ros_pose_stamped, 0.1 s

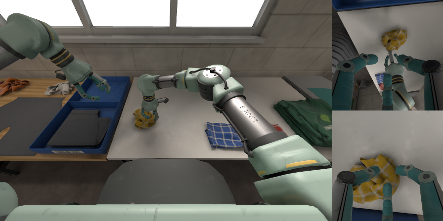R 523 87 898, 0 -1 -100, -95 33 0, 35, tips 0 -26 147, 23 13 147, -22 13 146. L 487 286 1115, 9 -34 -94, 91 41 -7, 42, tips 0 29 146, 25 -15 147, -25 -14 147. Base. Head 0 49. Camera 105 3 1431, 66 0 -75, 0 -100 0
right_pose: {position: {x: 0.5231, y: 0.0873, z: 0.8981}, orientation: {x: 0.580, y: -0.814, z: 0.001, w: 0.004}}
right_gripper: {position: 0.0353}
right_thumb: {thumb_x: 0.0000, thumb_y: -0.0256, thumb_z: 0.1467}
right_index: {index_x: 0.0226, index_y: 0.0127, index_z: 0.1467}
right_middle: {middle_x: -0.0221, middle_y: 0.0127, middle_z: 0.1462}
left_pose: {position: {x: 0.4875, y: 0.2859, z: 1.1154}, orientation: {x: 0.527, y: 0.831, z: -0.123, w: 0.131}}
left_gripper: {position: 0.0421}
left_thumb: {thumb_x: 0.0000, thumb_y: 0.0290, thumb_z: 0.1465}
left_index: {index_x: 0.0252, index_y: -0.0148, index_z: 0.1468}
left_middle: {middle_x: -0.0250, middle_y: -0.0144, middle_z: 0.1467}
base: {forward: 0.0000, left: 0.0000, turn_left: 0.000}
head: {pan: 0.000, tilt: 0.849}

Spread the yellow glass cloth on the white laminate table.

right_pose: {position: {x: 0.5233, y: 0.0880, z: 0.8944}, orientation: {x: 0.576, y: -0.817, z: 0.003, w: 0.001}}
right_gripper: {position: 0.0361}
right_thumb: {thumb_x: 0.0000, thumb_y: -0.0262, thumb_z: 0.1462}
right_index: {index_x: 0.0227, index_y: 0.0132, index_z: 0.1461}
right_middle: {middle_x: -0.0225, middle_y: 0.0128, middle_z: 0.1463}
left_pose: {position: {x: 0.4823, y: 0.2915, z: 1.0995}, orientation: {x: 0.527, y: 0.831, z: -0.131, w: 0.118}}
left_gripper: {position: 0.0422}
left_thumb: {thumb_x: 0.0000, thumb_y: 0.0293, thumb_z: 0.1465}
left_index: {index_x: 0.0251, index_y: -0.0148, index_z: 0.1469}
left_middle: {middle_x: -0.0249, middle_y: -0.0142, middle_z: 0.1467}
base: {forward: 0.0000, left: 0.0001, turn_left: 0.000}
